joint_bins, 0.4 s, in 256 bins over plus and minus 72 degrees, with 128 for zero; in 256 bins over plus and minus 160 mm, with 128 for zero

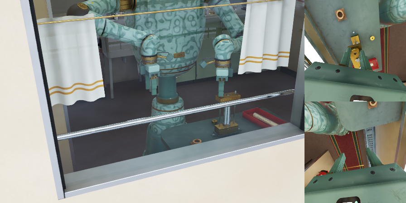R joints 89 53 -121 131 89 -79 20, 289 -217 243, 0 1 -100, 100 -6 0, 64. L joints 42 16 -58 95 91 -130 -17, 397 67 210, -1 -1 -100, -84 55 1, 27. Torso joints 554. Base. Camera 1544 -742 778, -84 36 -40, 40 91 -4

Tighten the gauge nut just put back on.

128 128 128 128 128 128 128 148 129 129 127 128 129 129 94 0 128 128 128 128
